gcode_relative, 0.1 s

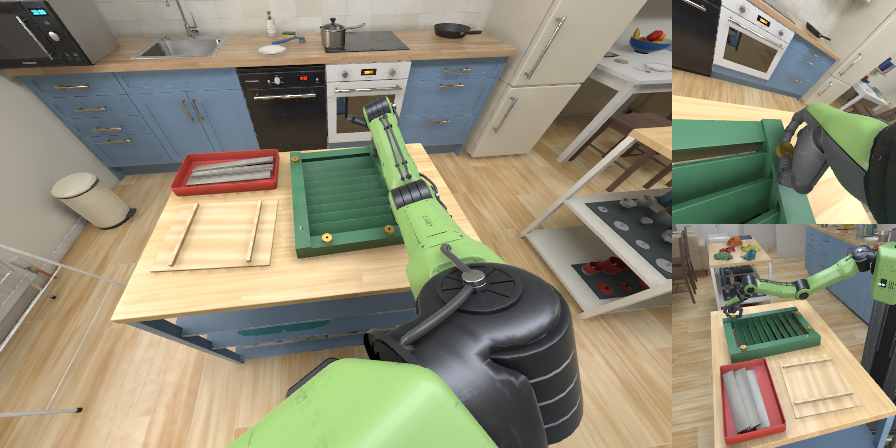R 604 -574 53, 0 0 -100, 43 -90 0, 8, tips 14 32 106, 22 66 109, 6 44 72, -10 41 64. Base. Head -35 52. Camera 111 -43 541, 51 -35 -79, -57 -82 0

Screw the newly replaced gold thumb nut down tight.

G91 G1 X0.0 Y0.0 Z0.0 A0.0 B0.0 C0.0 S0.0
